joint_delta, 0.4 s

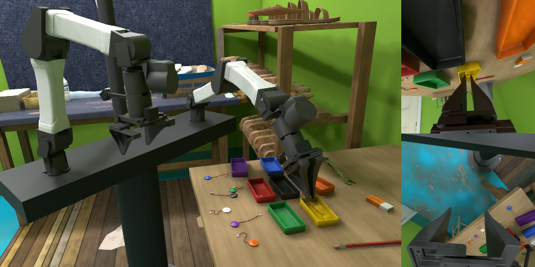R joints 21 9 98 73 90 20, 312 -187 162, 1 0 -100, -1 100 0, 75. L joints 22 68 40 28 90 -13, 670 60 35, 64 -27 -72, 52 84 16, 10. Camera 946 -594 449, -66 67 -34, 73 68 -5

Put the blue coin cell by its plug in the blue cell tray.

L518427491618513337508
